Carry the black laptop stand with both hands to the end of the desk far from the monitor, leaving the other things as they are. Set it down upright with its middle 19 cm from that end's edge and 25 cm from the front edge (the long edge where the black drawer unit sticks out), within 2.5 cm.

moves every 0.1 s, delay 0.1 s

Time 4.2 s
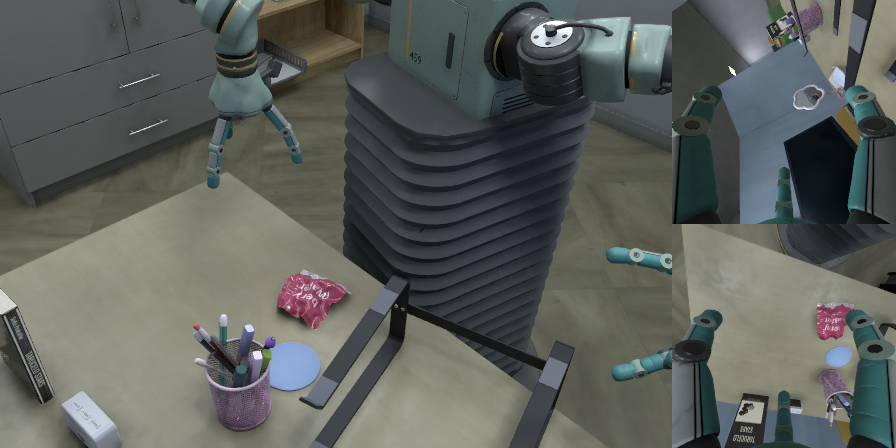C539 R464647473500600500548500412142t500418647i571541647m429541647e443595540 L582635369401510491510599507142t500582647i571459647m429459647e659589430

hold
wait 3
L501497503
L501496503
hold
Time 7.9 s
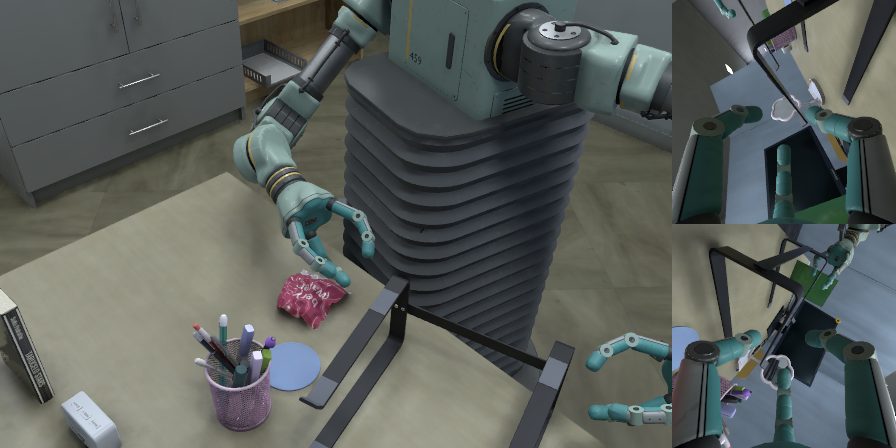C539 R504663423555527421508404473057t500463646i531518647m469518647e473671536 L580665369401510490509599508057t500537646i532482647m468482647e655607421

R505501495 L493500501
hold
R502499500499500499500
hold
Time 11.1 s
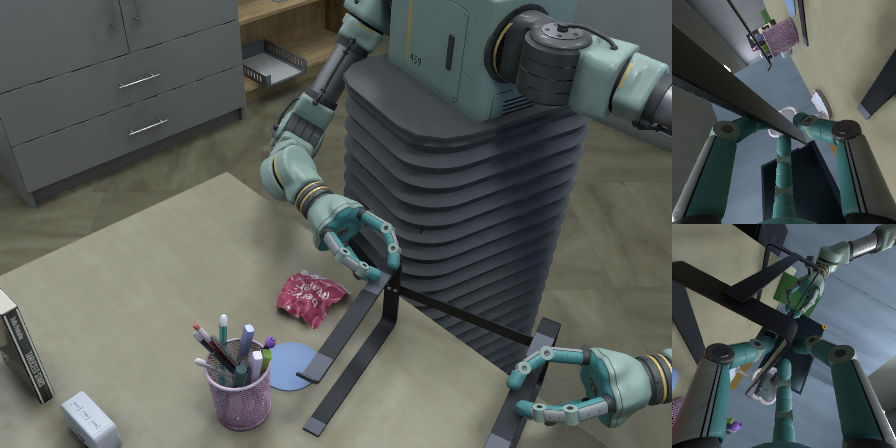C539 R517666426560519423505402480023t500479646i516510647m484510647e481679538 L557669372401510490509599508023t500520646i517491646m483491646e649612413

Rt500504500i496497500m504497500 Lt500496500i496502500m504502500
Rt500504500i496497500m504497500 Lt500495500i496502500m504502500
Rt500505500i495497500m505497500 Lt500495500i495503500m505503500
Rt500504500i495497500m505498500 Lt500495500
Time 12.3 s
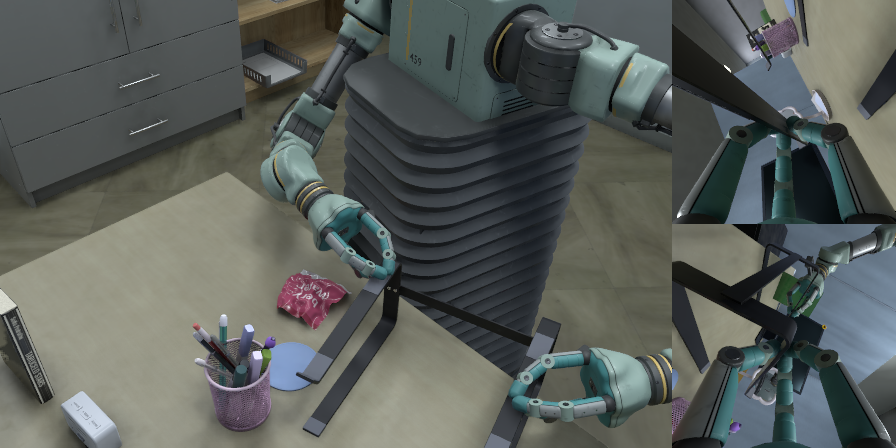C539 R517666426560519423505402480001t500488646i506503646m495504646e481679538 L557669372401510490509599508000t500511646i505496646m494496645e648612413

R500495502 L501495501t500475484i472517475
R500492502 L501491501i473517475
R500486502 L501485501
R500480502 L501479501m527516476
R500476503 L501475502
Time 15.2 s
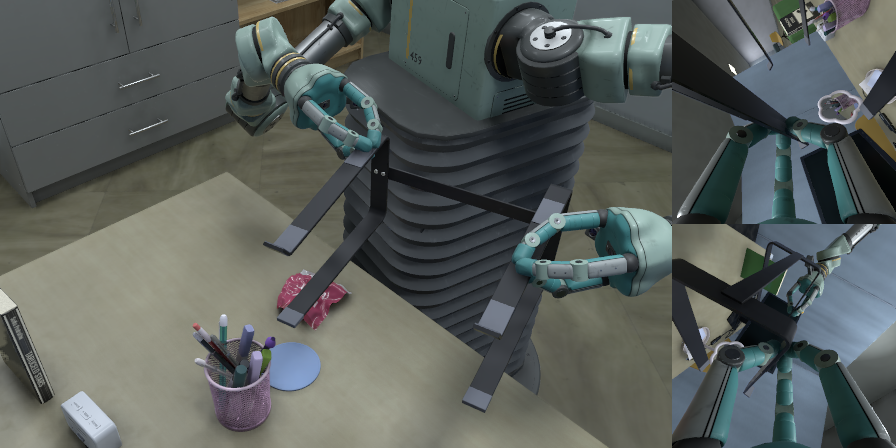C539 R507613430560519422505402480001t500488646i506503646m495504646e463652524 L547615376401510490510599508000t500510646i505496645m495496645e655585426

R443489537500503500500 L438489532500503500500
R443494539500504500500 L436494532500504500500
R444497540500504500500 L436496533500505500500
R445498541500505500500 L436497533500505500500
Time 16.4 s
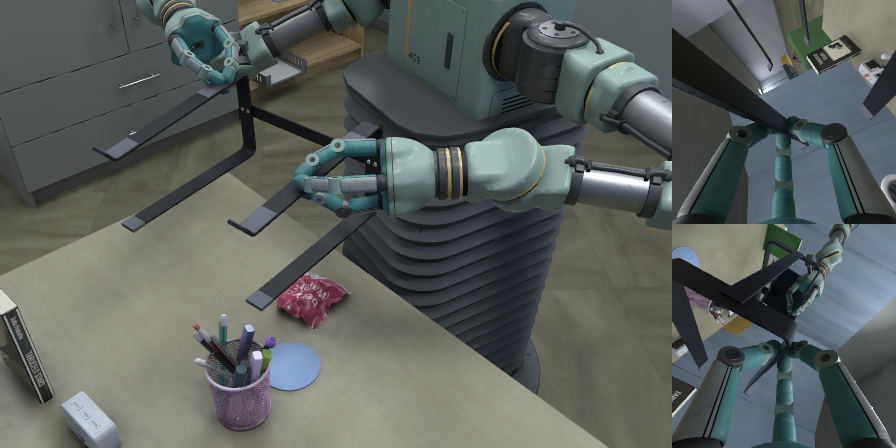C539 R457609467547518414501402480000t500488646i506503646m495504646e447648563 L488612407401511506511599507000t500510646i505496645m495496645e619606391

R450507546500505500500 L440506539500505501500
R451510547 L441509540500504501500
R451513547501504501500 L442513542500504500500e418515490
R452518547 L444517542e421519495
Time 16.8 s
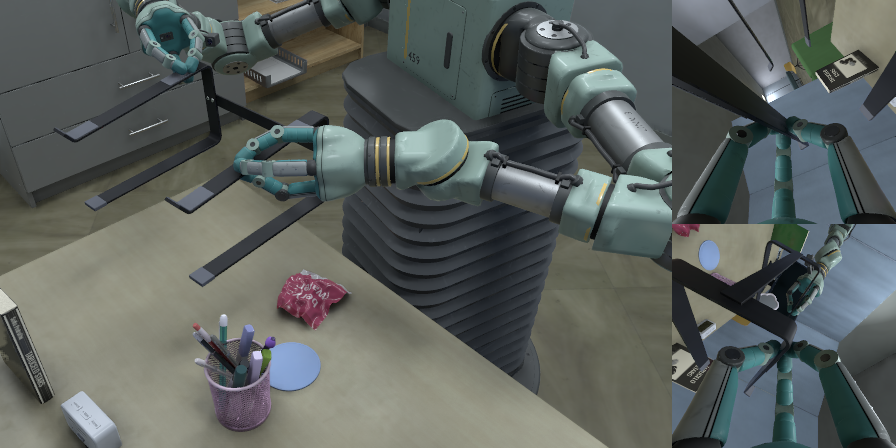C539 R439613482543518412500402480000t500488646i506503646m495504646e446646579 L467616421401510511511599507000t500510646i505496645m495496645e589610383

R454526545500503500500 L448525541499502500500e424525502
R458535541500502500500 L454535539e432533507
R465546534 L462546532499501501500e446542511
R473555527 L472555525e461548514
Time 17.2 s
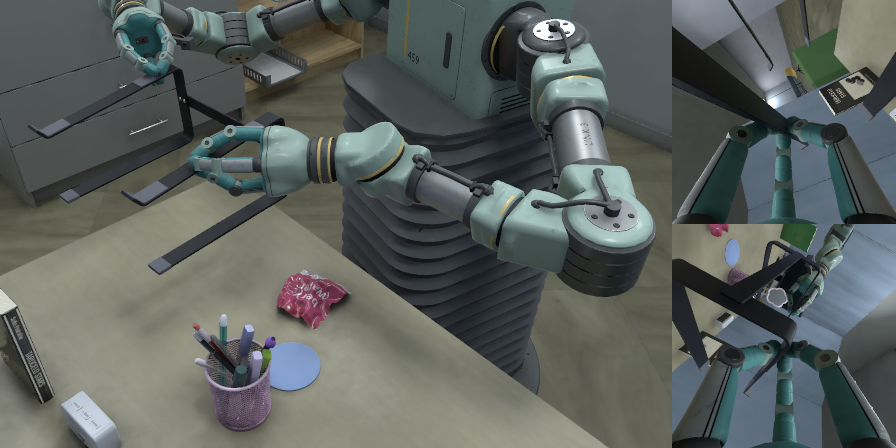C539 R427621494541518410500402480000t500488646i506503646m495504646e448646586 L454624432401511513512599506000t500510646i505496645m495496645e572616384

R484563517 L482563516e478553515
R492566510 L491566509e491553516
R498564505 L497565504e500551516
R501559502 L501561502e504546516
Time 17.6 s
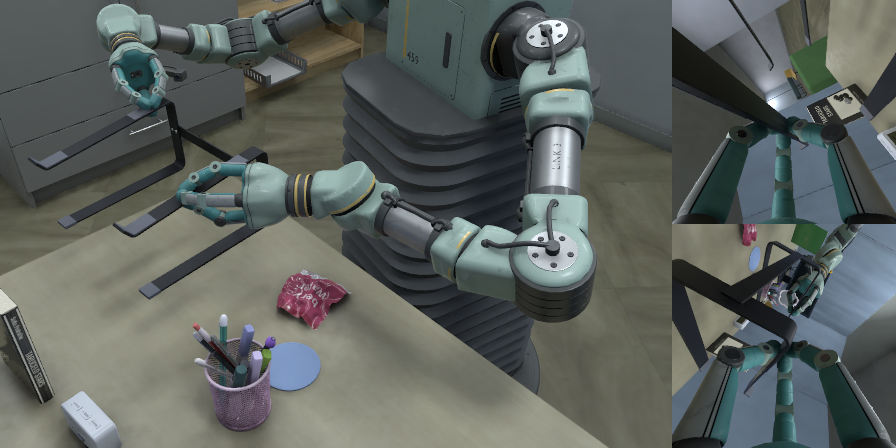C539 R421643499540518410500402480000t500488646i506503646m495504646e452652591 L447646437401510514511599506000t500510646i505496645m495496645e563635389

R502551501 L502552500
R502543501 L502544500
R502533501 L502534500
R502525501 L502526500
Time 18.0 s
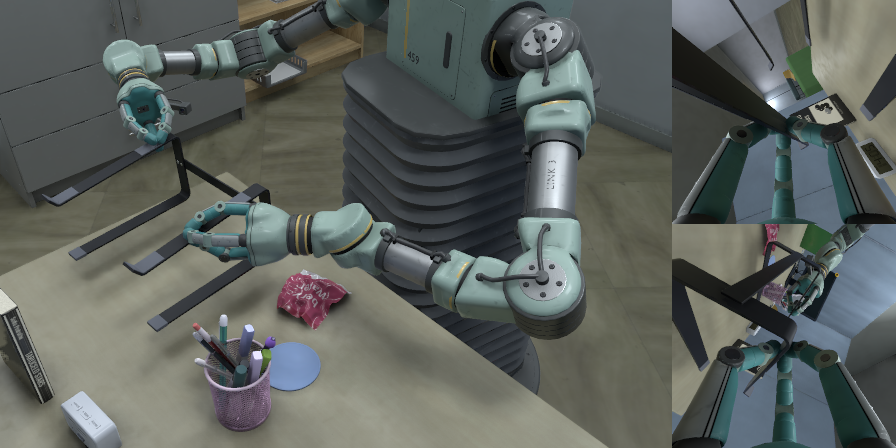C539 R421659499540518410500402480000t500488646i506503646m495504646e456658591 L447661437402510514511599506000t500510646i505496645m495496645e566646393

R501517500 L501518500
R501512500 L501513500
R501511500 L501512499
R502510500 L501511499
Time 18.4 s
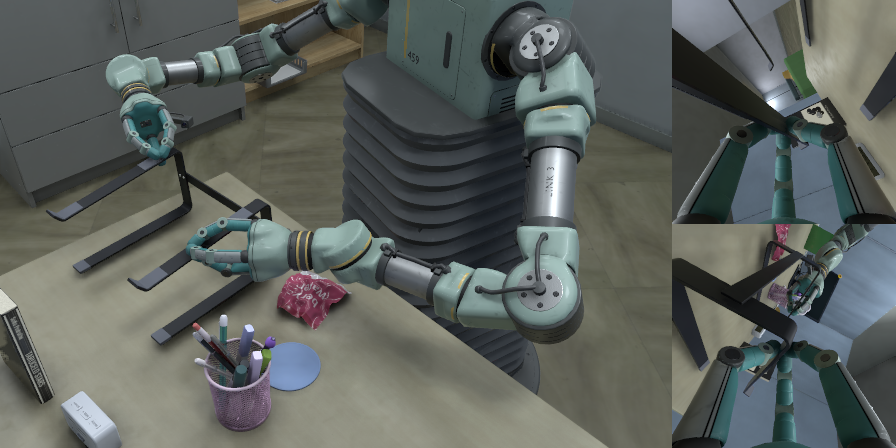C539 R421665499540518410500402480000t500488646i506503646m495504646e457659590 L447667437401510514511599506000t500510646i505496645m495496645e567651396

R502507501 L502508500
hold
Rm527483475
R501500501 L501499500
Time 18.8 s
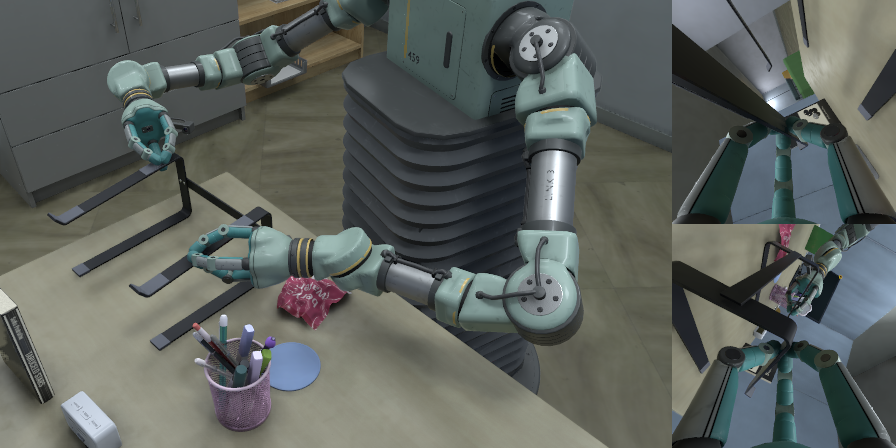C539 R421666499540518410500402480000t500488646i506503646m495504646e457660590 L447669437401510514511599506000t500510646i505496646m495496645e567653397

hold
Ri471483474
R501499501500500500500
hold
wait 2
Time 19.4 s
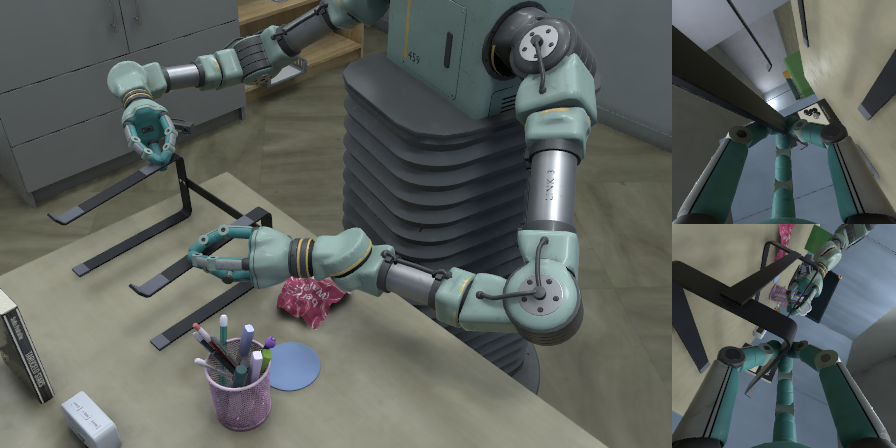C539 R421666499540517410500402481000t500488646i506504646m495504646e457660590 L447669437401510514511599506000t500510646i505496646m495496645e567653397

Rt500520488i475485479m524485480 Lt500479487i476515480m524515480
Rt500509496i488493493m511493493 Lt500491495i489507493m511507493
R501499501502500500500t500499500i501500500m499500500 Lt500501500i501500500m499500500
Rt500498500i503501500m497501500 Lt500502500i503499500m497499500
Rt500497500i504501500m496501500 Lt500503500i504499500m496499500
Rt500496499i504501499m496501499 Lt500503499i504499499m496498499
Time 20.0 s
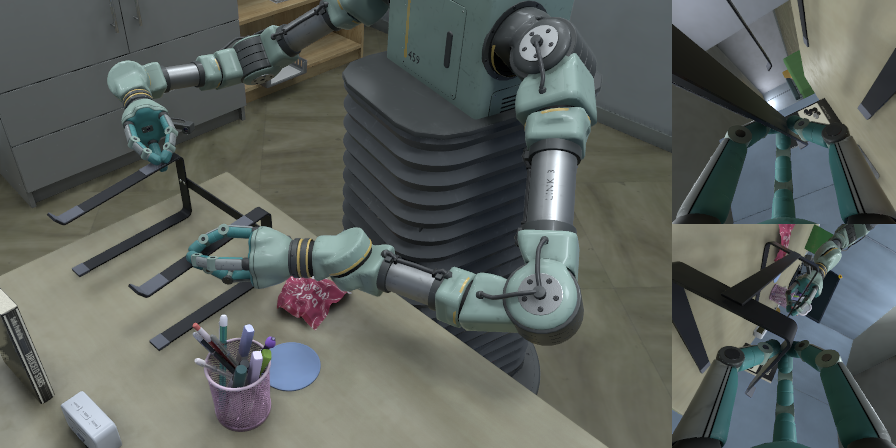C539 R421667499540518410500402480005t500486646i508505647m493506646e457659590 L447669437401510514511599505004t500513647i507495646m493495646e567653397

R501499500t500490500i513507500m487506500 Lt500510500i512494500m488494500
Rt500482501i522512499m477511500 Lt500517500i521489500m479489500
Rt500482501i522512500m477511500 Lt500518500i522488500m480489501
Rt500490500i512507500m487507500 L501498501t500512500i513492500m487493501
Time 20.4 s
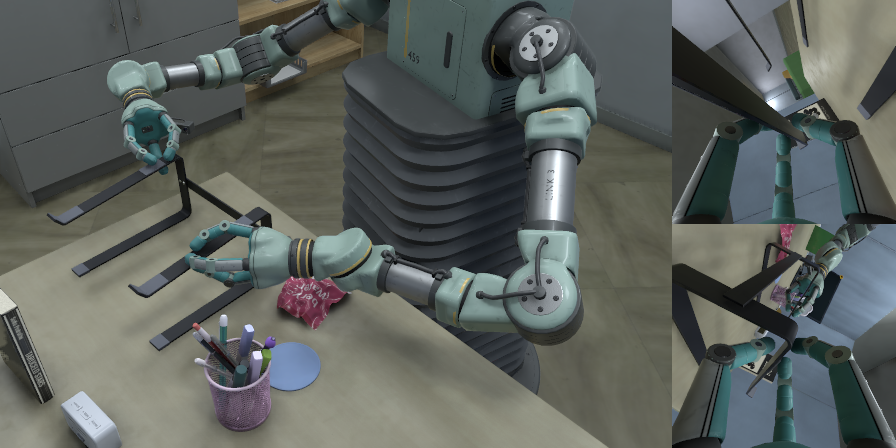C539 R421667499540519410500402479036t500473647i522513646m478513646e457659590 L447670437401510514511599505033t500526647i521488646m479488645e567653397

Rm496503501 Li505497501m495497501
Rm500500501
hold
R501498501 L502498500
R501498502
R500497504 L505498500
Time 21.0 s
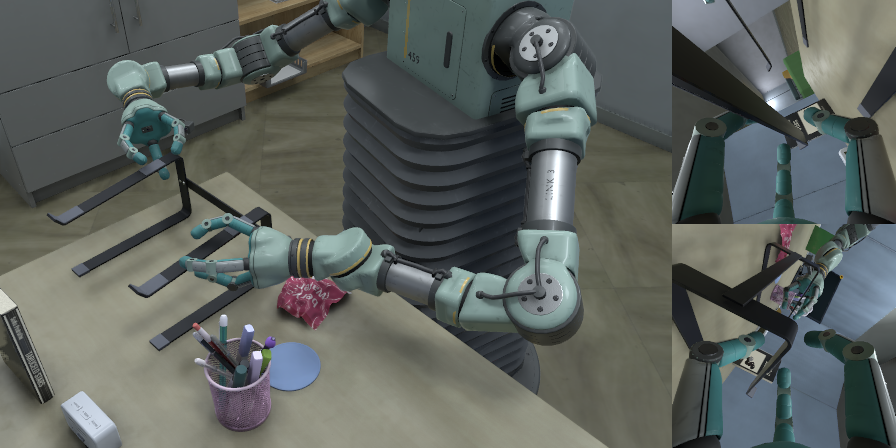C539 R421667499540519410500402480052t500467646i530517646m470517647e457659590 L447669437401510514511599505052t500534646i530483647m471483647e567653397

R499497506 L507497500
R497495509 L511496499
R495493513 L516494498
R492489519 L522491497
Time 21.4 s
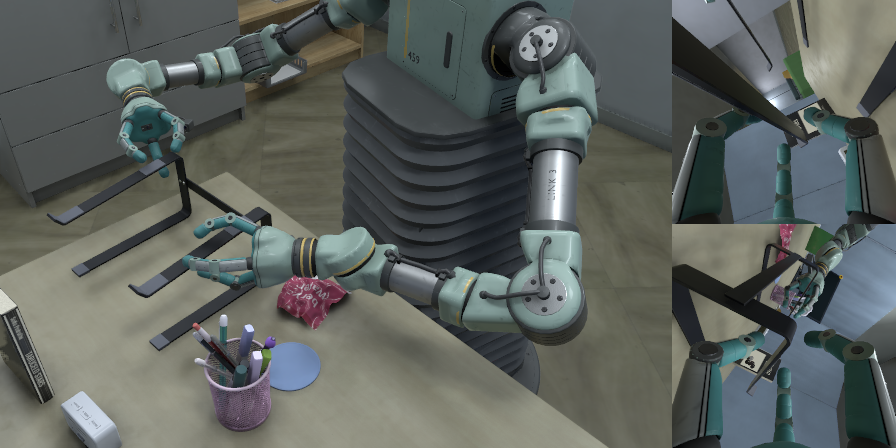C539 R420666501540519410500402480052t500467646i530517646m470517647e457659591 L449669437401510514511599505052t500534646i530483647m471483647e569652396

R490485525 L529488497
R487479530 L534482497
R486473533 L537477496
R486468533 L537472496
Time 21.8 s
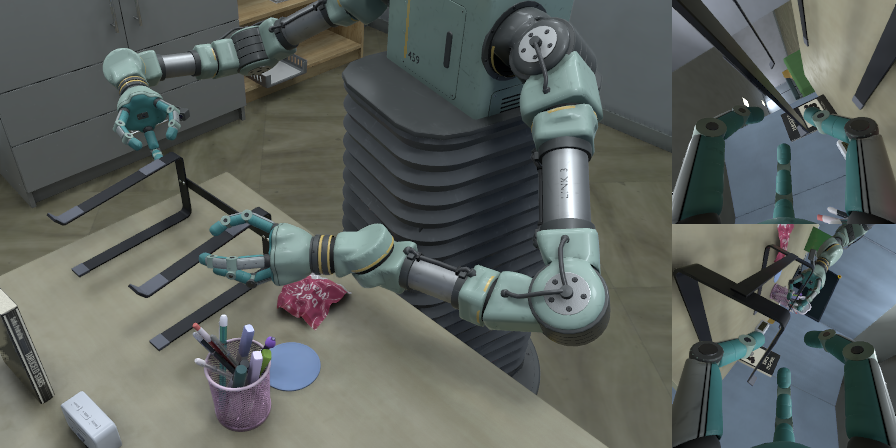C539 R416662509540519410500402479052t500467646i530517646m470517647e455654596 L458665436401510514511599505052t500534646i530483647m471483647e578648393

R488466530 L534470496
R490469525 L528472497
R493473519 L521475498e515478492
R496481512 L514482499
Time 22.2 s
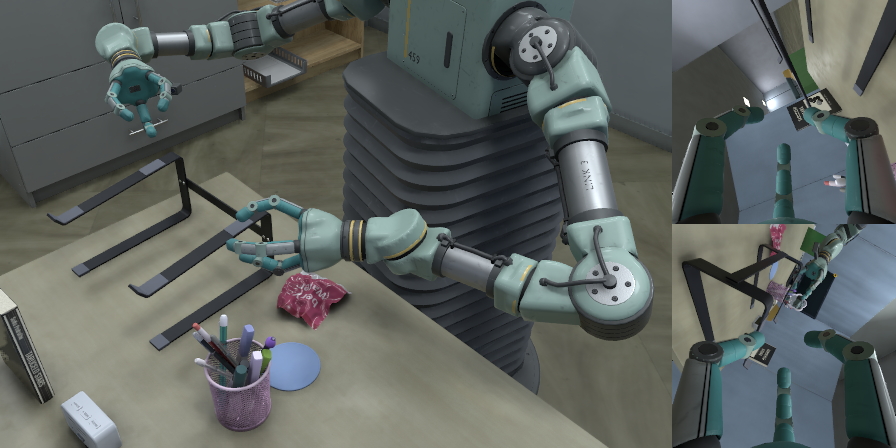C539 R412652518540519410500402479052t500467646i530517646m470517647e453647600 L468657434401510514511599505052t500534646i530483647m471483647e586641390

hold
hold
hold
hold
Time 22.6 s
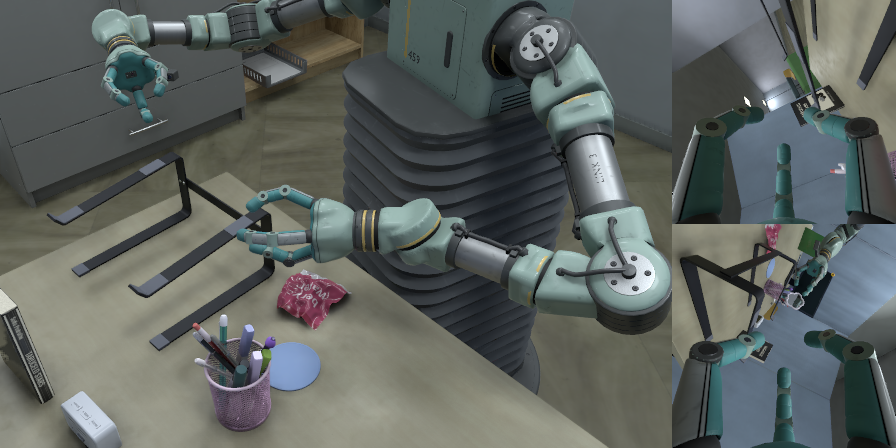C539 R411649520540519410500402479052t500467646i530517646m470517647e452646601 L470654434401510514511599505052t500534646i530483647m471483647e588638389

hold
hold
R502499499 L502499500
L502499499
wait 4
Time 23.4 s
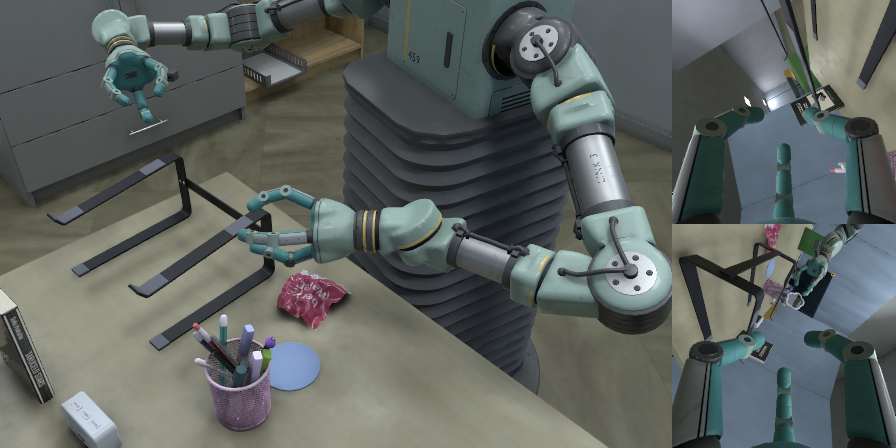C539 R412649520540519410500402480052t500467646i530517646m470517647e452646601 L470654434401510514511599505052t500534646i530483647m471483647e588638389

hold
hold
hold
hold
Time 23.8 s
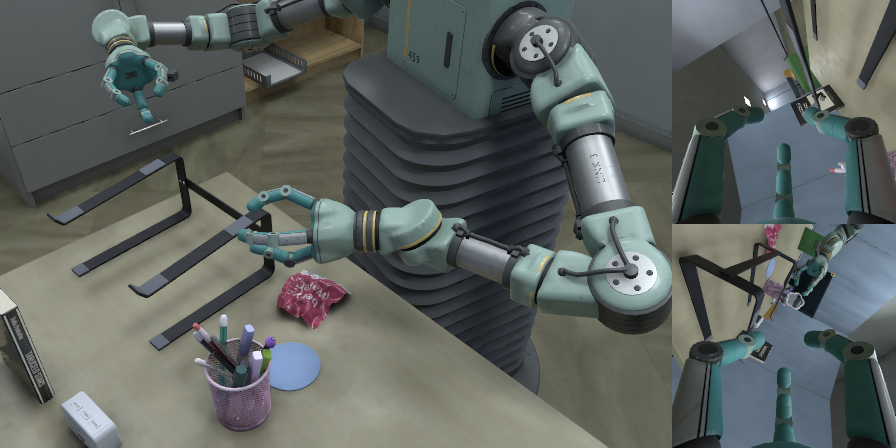C539 R412649520540519410500402480052t500467646i530517646m470517647e452646601 L470654434401510514511599505052t500534646i530483647m471483647e588638389

hold
hold
hold
hold
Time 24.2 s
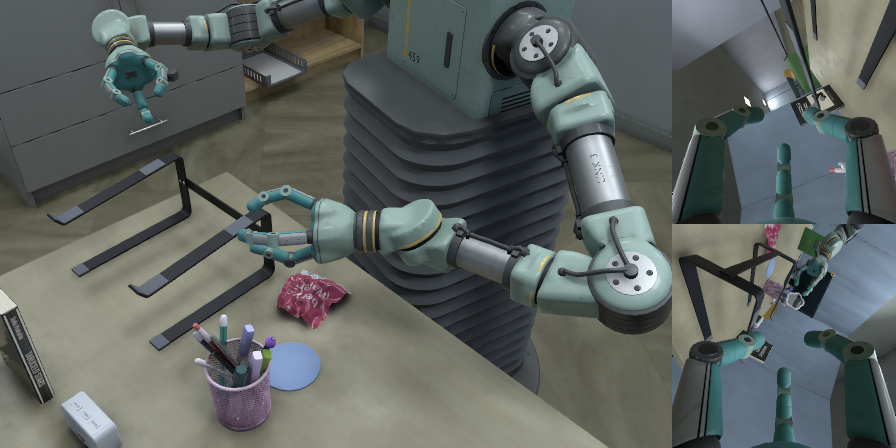C539 R412649520540519410500402480052t500467646i530517646m470517647e452646601 L470654434401510514511599505052t500534646i530483647m471483647e588638389

done
